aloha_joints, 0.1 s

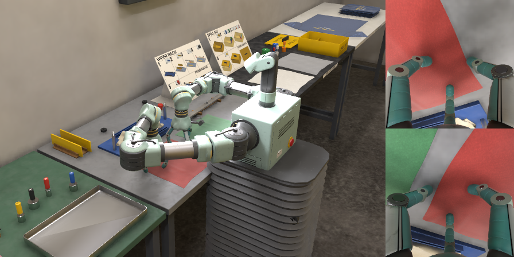R joints 90 8 -84 105 -128 117 147, 405 44 835, 0 1 -100, 0 100 1, 74, tips 0 -44 147, 40 22 146, -39 23 146. L joints 94 55 -89 124 -123 112 122, 406 254 835, 0 0 -100, 0 100 0, 73, tips 0 44 147, 39 -22 146, -39 -22 147. Torso joints 217. Base. Camera -584 1399 1822, 50 -73 -48, -82 -57 0
[1.646, 0.968, -1.558, 2.159, -2.139, 1.960, 2.128, 0.52, 0.000, 0.044, 0.147, 0.039, -0.022, 0.146, -0.039, -0.022, 0.147, 1.566, 0.136, -1.465, 1.830, -2.242, 2.048, 2.574, 0.52, 0.000, -0.044, 0.147, 0.040, 0.022, 0.146, -0.039, 0.023, 0.146, 0.217, 0.000, 0.000, 0.000]

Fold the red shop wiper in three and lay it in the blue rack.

[1.643, 0.964, -1.562, 2.159, -2.144, 1.959, 2.132, 0.36, 0.000, 0.032, 0.147, 0.031, -0.017, 0.146, -0.028, -0.016, 0.147, 1.563, 0.128, -1.472, 1.822, -2.244, 2.048, 2.574, 0.37, 0.000, -0.031, 0.146, 0.034, 0.020, 0.146, -0.030, 0.017, 0.146, 0.217, 0.000, 0.000, 0.000]
